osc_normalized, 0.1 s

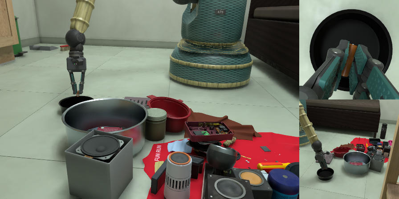R 709 -679 99, 24 6 -97, 29 -96 1, 13. Camera 1698 -249 449, -93 -9 -35, -11 99 2

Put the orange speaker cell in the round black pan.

[0.023, -0.014, -0.066, 0.000, 0.000, 0.000, 0.86]
